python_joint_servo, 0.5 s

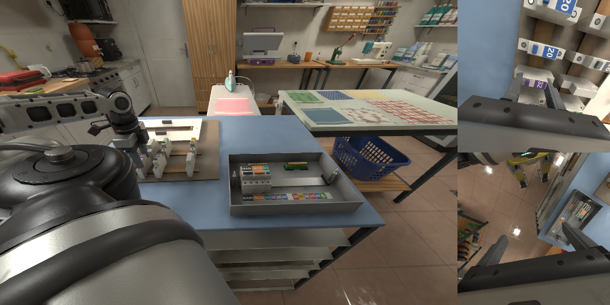R joints 159 17 -106 84 -26 104 -114, 279 -42 443, 0 0 -100, 0 100 0, 110. L joints 79 130 -90 114 93 -80 -56, 140 566 68, 0 1 -100, 63 78 1, 43. Torso joints 451. Base. Head 48 39. Camera 97 64 425, 52 58 -63, 74 -67 0
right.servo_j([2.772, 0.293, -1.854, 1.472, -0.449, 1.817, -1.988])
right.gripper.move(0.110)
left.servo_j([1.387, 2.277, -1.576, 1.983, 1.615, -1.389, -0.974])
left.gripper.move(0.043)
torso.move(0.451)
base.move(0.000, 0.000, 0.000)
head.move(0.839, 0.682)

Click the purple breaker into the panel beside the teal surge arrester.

right.servo_j([2.771, 0.294, -1.855, 1.476, -0.450, 1.814, -1.988])
left.servo_j([1.369, 2.257, -1.251, 2.000, 1.751, -1.668, -0.904])
left.gripper.move(0.034)
torso.move(0.452)
head.move(0.839, 0.680)
